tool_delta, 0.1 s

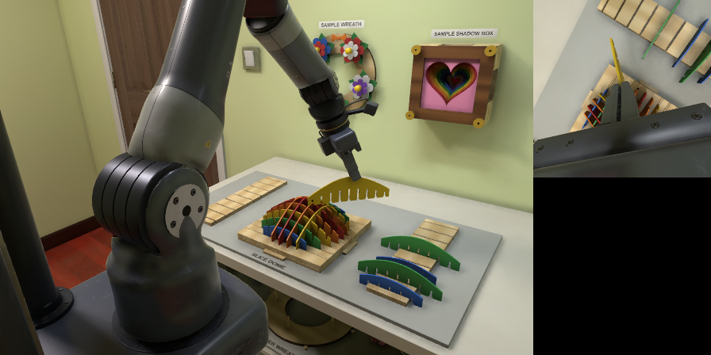R 184 343 826, 38 92 6, 15 0 -99, 2. Base. Camera 518, -2 38 92, 100 5 0

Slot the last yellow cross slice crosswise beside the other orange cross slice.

R476482487507499484498 B500500500
